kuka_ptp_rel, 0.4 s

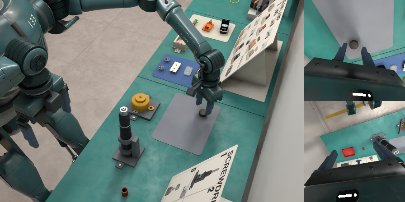R joints 116 45 -87 124 -63 97 -98, 323 -142 1088, 0 0 -100, 0 100 0, 110. L joints 94 37 -117 65 -77 69 -97, 573 301 847, 0 1 -100, -84 54 0, 45. Torso joints 373. Base. Camera 758 -466 1692, -31 61 -73, 89 46 1

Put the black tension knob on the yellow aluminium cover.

L: PTP_REL {A1 -0.36, A2 -0.21, A3 0.09, A4 -0.60, A5 0.03, A6 -0.11, A7 -0.34}
